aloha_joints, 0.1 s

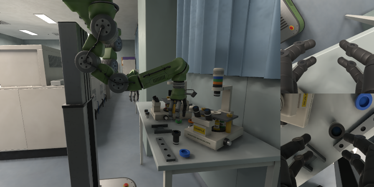R joints 4 -31 73 68 125 141 -107, 434 -219 944, 1 1 -100, -67 -75 -1, 57, tips 18 -37 147, 18 37 146, -18 36 147, -18 -36 146. L joints 60 -19 41 88 126 141 -53, 251 492 883, 0 0 -100, 48 88 0, 42, tips 19 29 146, 18 -29 146, -18 -29 146, -18 29 147. Torso joints 785. Base. Camera 164 -934 1195, 10 98 -17, 99 -10 -2
[1.050, -0.334, 0.711, 1.530, 2.193, 2.456, -0.933, 0.33, 0.019, 0.029, 0.146, 0.018, -0.029, 0.146, -0.018, -0.029, 0.146, -0.018, 0.029, 0.147, 0.065, -0.540, 1.274, 1.183, 2.190, 2.465, -1.863, 0.45, 0.018, -0.037, 0.147, 0.018, 0.037, 0.146, -0.018, 0.036, 0.147, -0.018, -0.036, 0.146, 0.785, 0.000, 0.000, 0.000]

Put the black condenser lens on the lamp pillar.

[1.050, -0.334, 0.710, 1.530, 2.193, 2.456, -0.932, 0.33, 0.019, 0.029, 0.146, 0.018, -0.029, 0.146, -0.018, -0.029, 0.146, -0.018, 0.029, 0.146, 0.127, -0.527, 1.136, 1.233, 2.277, 2.331, -1.788, 0.45, 0.018, -0.037, 0.146, 0.018, 0.037, 0.146, -0.018, 0.036, 0.147, -0.018, -0.037, 0.146, 0.785, 0.000, 0.000, 0.000]
